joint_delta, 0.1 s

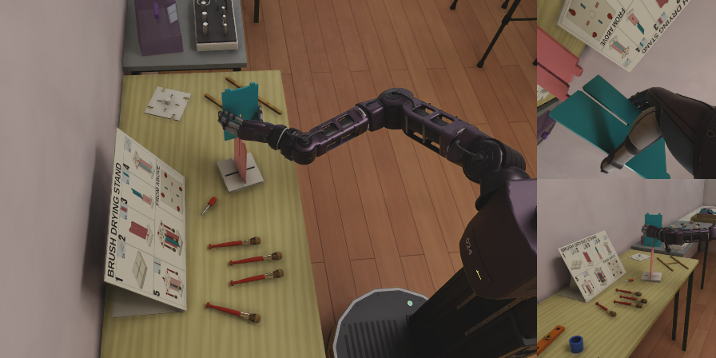R joints 34 62 -45 97 -25 -60 8, 571 -473 284, 33 -94 -6, 95 32 4, 81, tips 13 -15 101, 18 93 103, 3 91 104, -11 93 100, -24 85 87. Torso joints 751. Base. Camera 624 329 1240, -10 -53 -84, -99 9 5

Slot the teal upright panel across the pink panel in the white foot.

R496502499497495508503499t499506502i499495502m500499500r500500500l500499500 B500500500
